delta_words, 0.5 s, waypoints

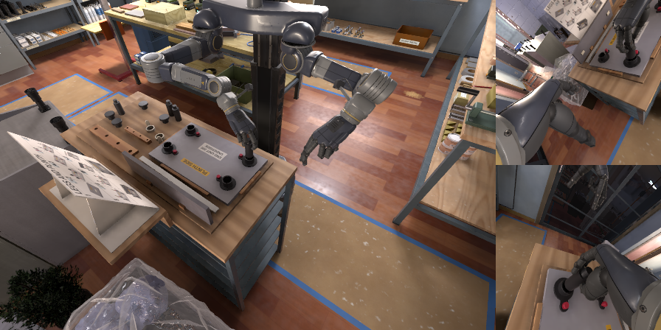R -12 625 668, 16 98 -11, 54 -18 -82, 13, tips -7 32 119, 23 52 122, 8 68 126, -11 43 55, -22 42 51. L 203 537 518, 0 100 0, 92 0 40, 96, tips 15 12 123, 23 -106 124, 6 -106 125, -10 -40 66, -22 -39 60. Base. Camera 1605, -3 75 67, 100 4 0

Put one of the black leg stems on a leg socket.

R left 2 down 12 tipleft 1 close 13t516523494i498494497m498483493r500500500l500500500 L right 0t500500500i500500500r500500500l501501500 B500500500
